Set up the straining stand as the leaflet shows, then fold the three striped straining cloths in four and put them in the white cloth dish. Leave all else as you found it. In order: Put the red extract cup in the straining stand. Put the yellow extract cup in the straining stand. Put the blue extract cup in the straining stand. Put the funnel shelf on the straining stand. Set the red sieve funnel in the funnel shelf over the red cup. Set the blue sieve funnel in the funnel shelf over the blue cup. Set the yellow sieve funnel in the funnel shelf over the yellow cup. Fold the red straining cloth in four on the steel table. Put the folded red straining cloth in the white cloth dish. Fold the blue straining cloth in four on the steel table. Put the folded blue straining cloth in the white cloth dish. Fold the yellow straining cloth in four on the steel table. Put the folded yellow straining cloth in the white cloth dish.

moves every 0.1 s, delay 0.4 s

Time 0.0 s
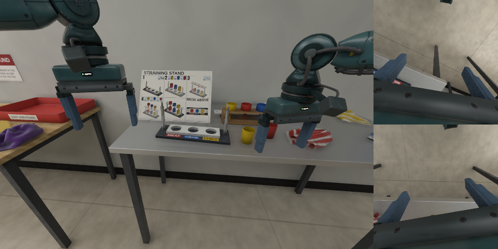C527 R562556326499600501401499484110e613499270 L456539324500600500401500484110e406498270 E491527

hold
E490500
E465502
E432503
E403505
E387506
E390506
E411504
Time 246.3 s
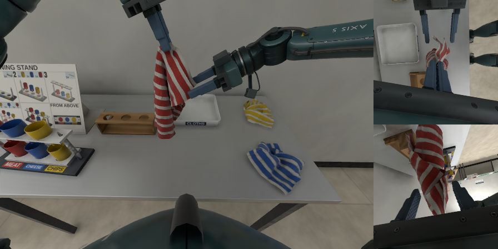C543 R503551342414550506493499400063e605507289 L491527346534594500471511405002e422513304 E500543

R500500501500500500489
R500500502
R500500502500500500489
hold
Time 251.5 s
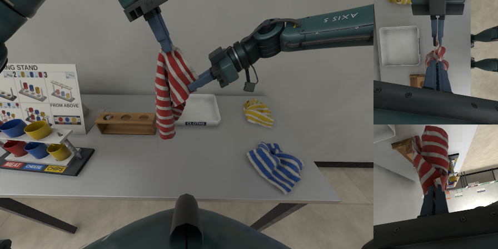C543 R505551346420559506494502400002e600503290 L491528347539592502475512404002e421515304 E500543

R513496508502499486500e491494501 L503503507500496493500
R513496508502499486500e491494501 L503504507501496493500
R513496508502499486500e490496502 L503504507501496493500
R513495509503500486500e490496502 L503504508501497492500
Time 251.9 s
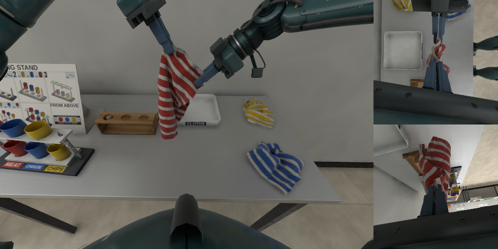C543 R510550349432573507497506400002e595497289 L492529350548588504480515403002e418518304 E500543

R513494511503501487500e489496502 L504504510501498492500
R512493512504501487500e487494501 L505505511501498493500
R512494513505502487500e487494502 L506505512502498493500
R512493513505502488500e488496503 L506505513502498492500
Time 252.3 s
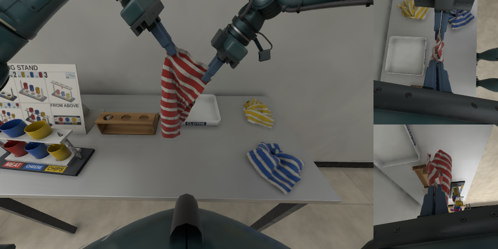C543 R515548353449586508499509400002e591495290 L494531353556582508488518402002e415522304 E500543

R511493513504502489500e487496502 L505504512502498493500
R510494512504502489500e486495501 L505504511502498494500
R509495510504502490500e488495501 L505503510502498494500
R508495509503502491500e490498502 L504504509501499494500
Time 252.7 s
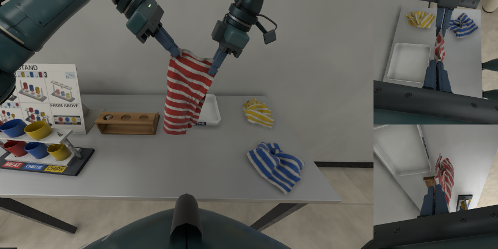C543 R521545358467593515499516401002e586493290 L496533358565575512493521403002e413527305 E500543

R507495509503501493500e492500503 L503503508501499495500
R506496507503501494500e494500502 L503503506501499496500
R506496505502501494500e494499502 L503501505501499497500
R504497505502501495500 L502501504501499498500
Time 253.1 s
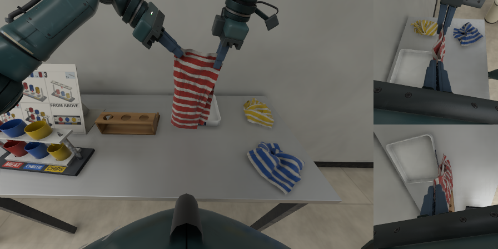C543 R525542363482596521499521402002e580491291 L498535363572568515497524403002e413531305 E500543

R503499504 L501501504500500498500
R502499503501500498500 L501501503500500498500
R502499501 L501501501
hold
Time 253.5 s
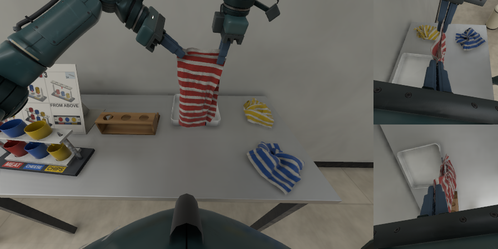C543 R528540366492597525500525403002e577491292 L499536365575564517500526403002e413534306 E500543

hold
hold
hold
hold
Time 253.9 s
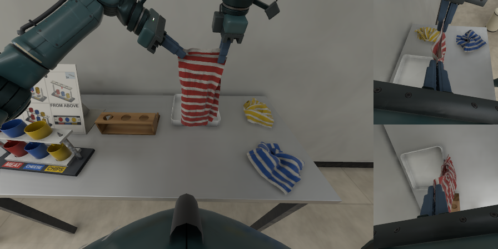C543 R529540367495596526500526403002e576490292 L500537366577562517501526403002e413535306 E500543

hold
hold
hold
hold
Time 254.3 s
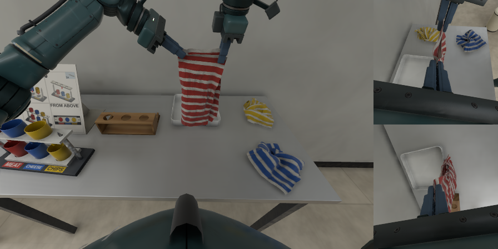C543 R529540367494596526500526403002e576490292 L500537366577562517501526403002e413535306 E500543

hold
hold
hold
hold
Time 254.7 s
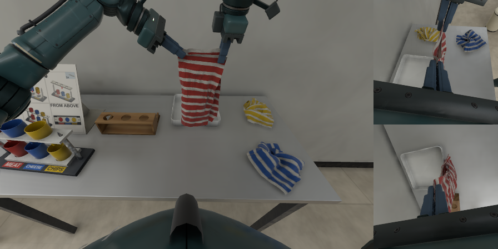C543 R529540367494596526500526403002e576490292 L500537366577562517501526403002e413535306 E500543

hold
R499501500500501501500 L499499500500500501500
R498502499499502502500
R498503498499502504500 L499499499499499502500
R497504498499503506500 L499498498498499502500
R496505497499504508500 L499497498498499502500
R495505497499505509500 L499498498498499503500
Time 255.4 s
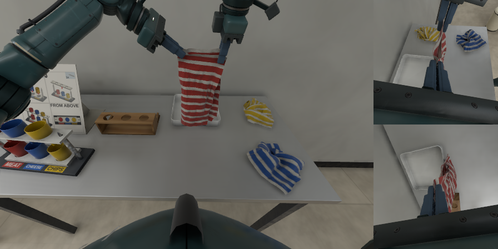C543 R528540367494596526499526403002e576490292 L500536366576562517500526403002e413535306 E500543

R494506497499506511500 L499497497498499504500
R493507496499507512500 L498496497498499504500
R492507496498507512500 L498496497498499504500
R492507496498507513500 L498496497498499504500
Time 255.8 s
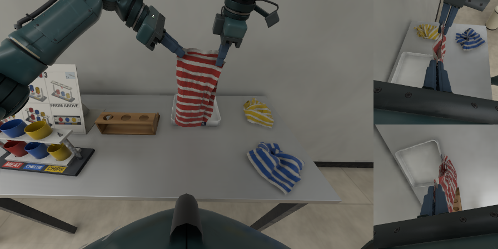C543 R527542366485596525491524403002e579491292 L499536366574565516501523403002e414533306 E500543

R493508496498507513500 L498496496497499504500
R493507496498507513500 L499496496497499504500
R492506496498507513500 L498496497498499504500
R492506496499507513500 L497496497497499504500
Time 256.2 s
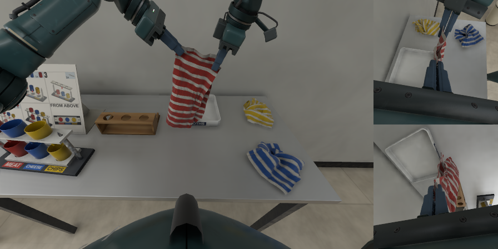C543 R523545364471592525478518404002e585494292 L498534364570570515501520402002e415530306 E500543

R490506497502506513500 L498496496497500505500
R489504497504506512500 L499496496497500506500
R489503497504506512500 L499496496497499506500
R489503497504506513500 L498495496498499505500
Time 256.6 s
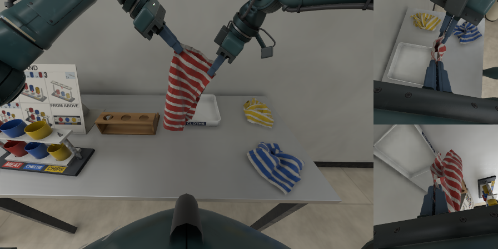C543 R520548363455586526464510407002e592497291 L497532363565575513501516401002e417526306 E500543

R489503496504505512500 L498496497498499505500
R489502497504505511500 L499496497497499505500
R490502497504505510500 L499497497497500505500
R492502497503504509500 L499497497498500504500
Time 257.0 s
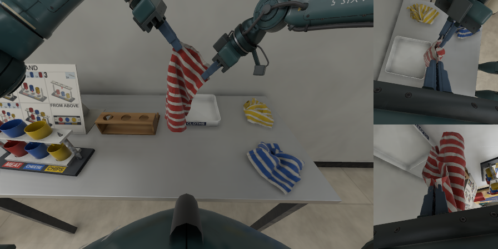C543 R515550361443574535454507411002e598499289 L497530361558581510500512401002e420522306 E500543

R493502498502504508500 L499497498498499504500
R494501499502503507500e496493497 L499498498498499503500
R495501499502503506500e495492497 L499498498499500502500
R496501499502502505500e497495499 L499498498499500502500
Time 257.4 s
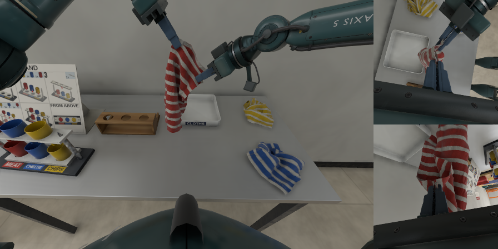C543 R511551360434561544447504415002e601499287 L496529359552585507500508400002e424518306 E500543

R497501499502502503500e497496499 L500499499499500502500
R498501499501501502500
hold
R500500500500500501500 L500499500
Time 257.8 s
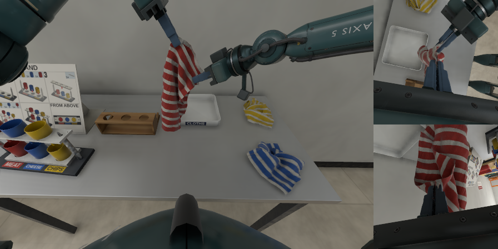C543 R508552359431553549443500418002e600497286 L496528359548587506500506400002e426516306 E500543

hold
hold
hold
hold
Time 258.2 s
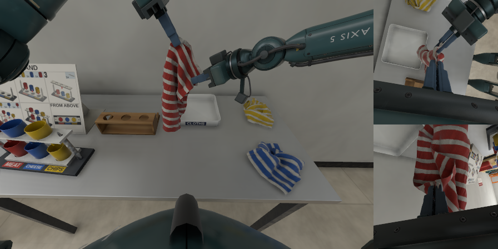C543 R507552359430550550442500419002e599497286 L496527358547588505500505400002e427515306 E500543

hold
hold
hold
hold
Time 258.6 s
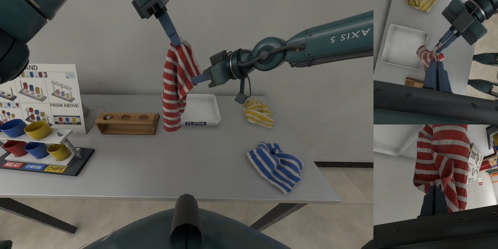C543 R508552359429550550442500419002e600497286 L496527358547588505500505400002e427515306 E500543

hold
hold
hold
hold
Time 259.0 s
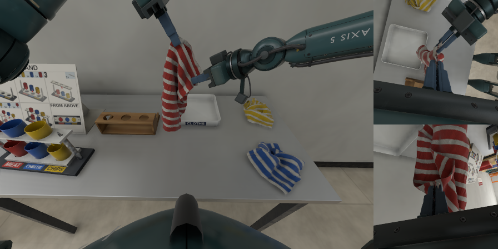C543 R508552359429550550442500419002e600497286 L496527358547588505500505400002e427515306 E500543

R500500500500500500510
hold
hold
hold
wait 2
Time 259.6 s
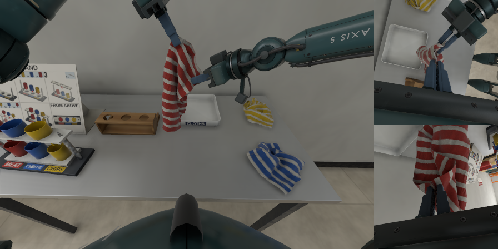C543 R507552359429550550442500419011e600497286 L496527358547588505500505400002e427515306 E500543

hold
hold
hold
hold
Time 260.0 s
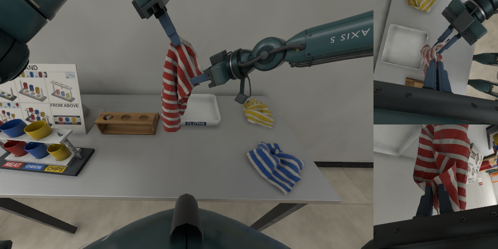C543 R508552359429550550442500419012e600497286 L496527358547588505500505400002e427515306 E500543

hold
hold
hold
hold
hold
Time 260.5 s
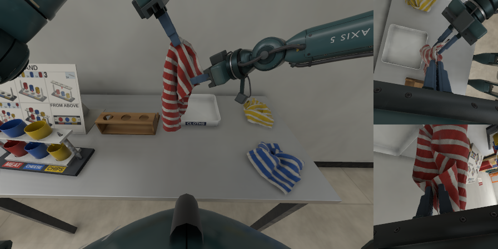C543 R508552359429550550442500419012e600497286 L496527358547588505500505400002e427515306 E500543

R501499499e497494497
R503497497e499493495
R505495496e504496494
R507496495e506498493
R507496496e506498493
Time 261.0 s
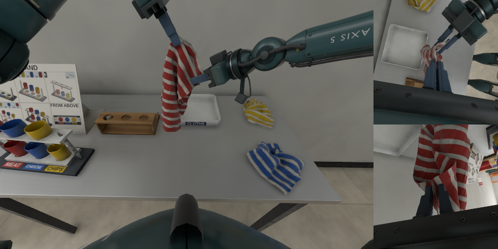C543 R508552359429550550442500419012e600497286 L496527358547588505500505400002e427515306 E500543

R506496496e505498493
R505496496e504498494
R504497497e503499496
Re501499498
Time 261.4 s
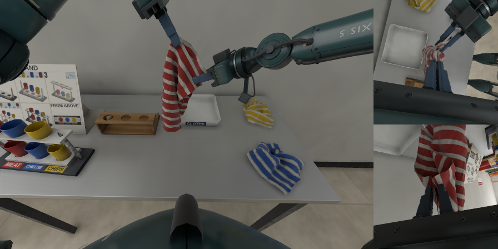C543 R510551357429550551442500419012e600495283 L496527358547588505500505400002e427515306 E500543

hold
hold
hold
hold
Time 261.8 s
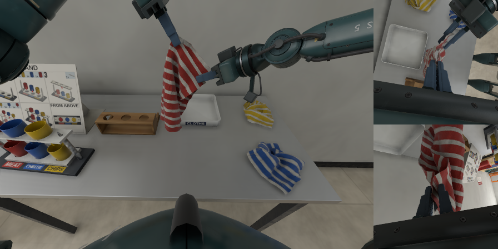C543 R512549356429550550442500419012e602494281 L496527358547588505500505400002e427515306 E500543

hold
hold
hold
hold
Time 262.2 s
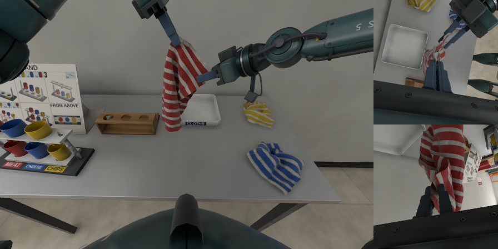C543 R512549356430550550442500419012e602494280 L496527358547588505500505400002e427515306 E500543

hold
hold
hold
hold
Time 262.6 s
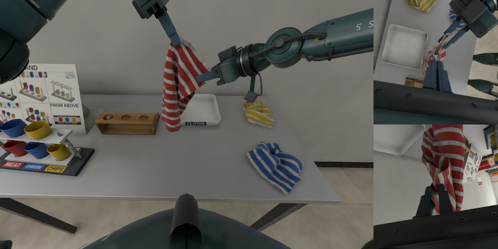C543 R512549356430550550442500419012e602494280 L496527358547588505500505400002e427515306 E500543

hold
R499500499500500500510
R498500498500500500520
R496501497
R496501496500500500512
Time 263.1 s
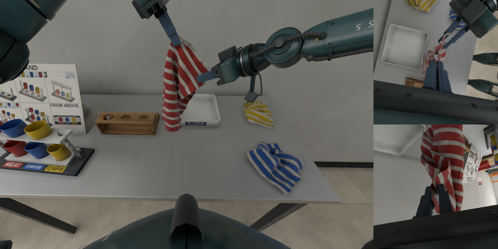C543 R512549356430550550442500419012e602494280 L496527358547588505500505400002e427515306 E500543

R496501497
R496501498
R496502499
R495502501
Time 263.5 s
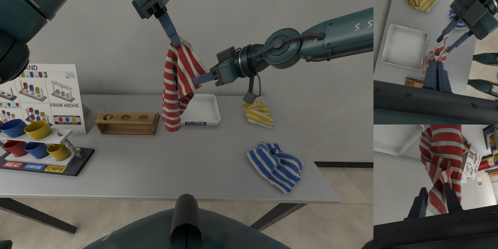C543 R511549355430550550442500419036e601493280 L496527358547588505500505400002e427515306 E500543

R495503503
R495503503
R495503503
R495503503
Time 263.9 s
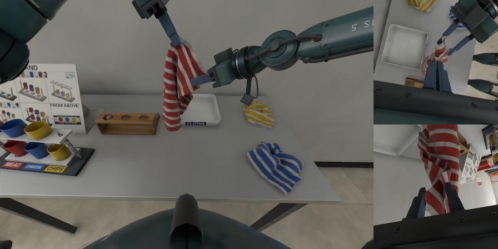C543 R509550354430550550442500419036e600492281 L496527358547588505500505400002e427515306 E500543

R496503503
R497503502
R497502502
R498501501
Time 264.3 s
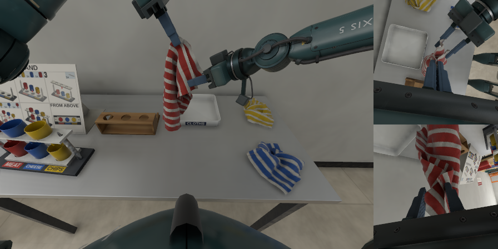C543 R507551355429550550442500419036e598492283 L496527358547588505500505400002e427515306 E500543

R499501500
hold
hold
hold
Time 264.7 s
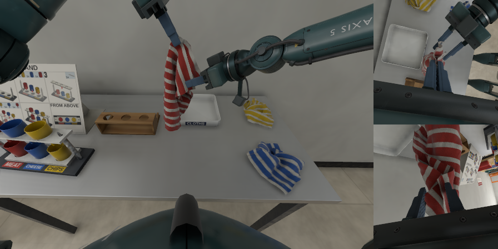C543 R505552356429550550442500419036e596493284 L496527358547588505500505400002e427515306 E500543

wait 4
R501501501500500500503
R502503501500500500505
R504504501
R505504500500500500503
R505504500
R504505501500501500503
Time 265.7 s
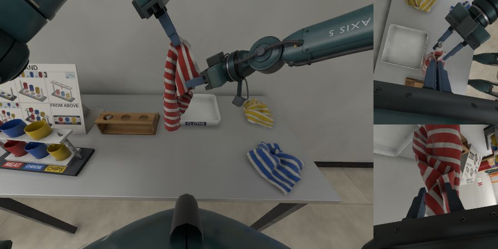C543 R505552356430550550442500419038e596493285 L496527358547588505500505400002e427515306 E500543

R504505501
R504504501
R504503501
R502502500
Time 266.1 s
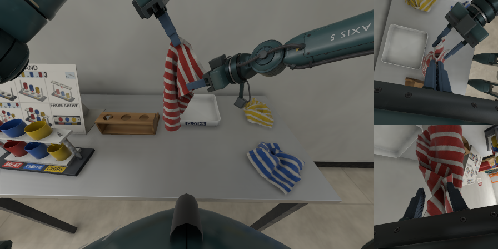C543 R507554357429550550442500419044e598495285 L496527358547588505500505400002e427515306 E500543

R501501500
hold
hold
hold
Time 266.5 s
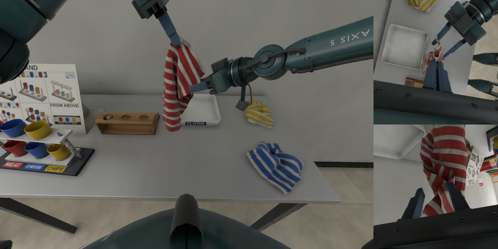C543 R509556357430550551441500419047e599496285 L496527358547588505500505400002e427515306 E500543

hold
R502498498500498500500
R505496495500497500497
R509495493500496500500 L500500500
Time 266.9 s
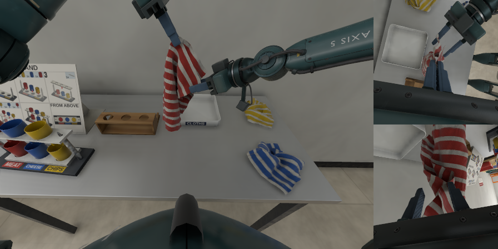C543 R509556357430550551441500419047e599496285 L496527358547588505500505400002e427515306 E500543

R511493491500494500496
R513492489500492500500
R514490489500490500497
R513490495499488498500
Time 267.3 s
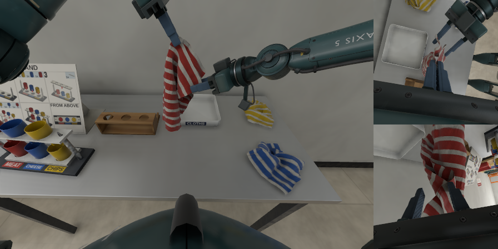C543 R510556356429550549443500418044e602497284 L496527358547588505500505400002e427515306 E500543

R512491502499486497497
R511492506499485497500
R511492506499485497497
R511491506499484497500
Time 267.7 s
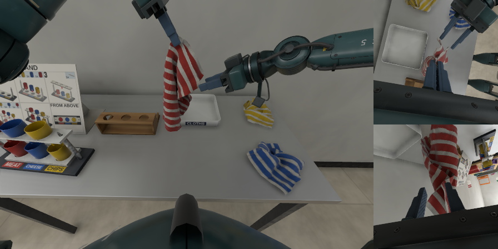C543 R516552351424550541453500412037e612505280 L496527358547588505500505400002e427515306 E500543

R510491506499484497497
R509492506499485496500
R507492507499485496497
R500492508500485496500
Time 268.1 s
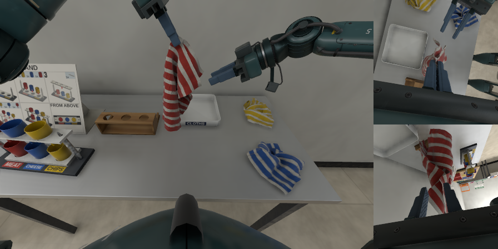C543 R521548353419554523473501404031e614513283 L496527358547588505500505400002e427515306 E500543

R494493509500485496500
R491494509500485496500
R490495508500486497500
R488500504500491498500
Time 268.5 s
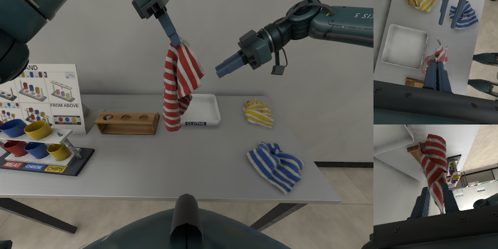C543 R525544356419559502497500400025e608515290 L496527358547588505500505400002e427515306 E500543

R486507500500495499497
R486511498
R487512497
R489510497
